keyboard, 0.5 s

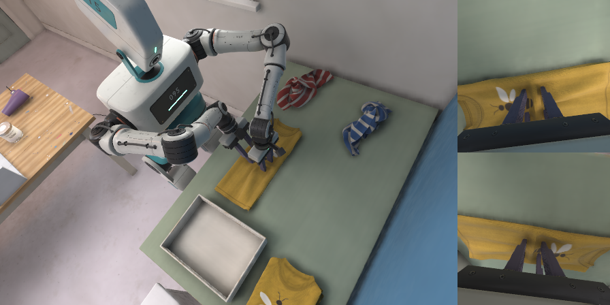R -93 983 545, 41 86 -30, 61 -1 79, 38. L -42 987 505, 0 100 0, -61 0 -79, 38. Base. Camera 1004, -17 85 50, 98 20 0

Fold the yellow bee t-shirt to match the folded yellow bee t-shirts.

R> a1 x7 L> x6
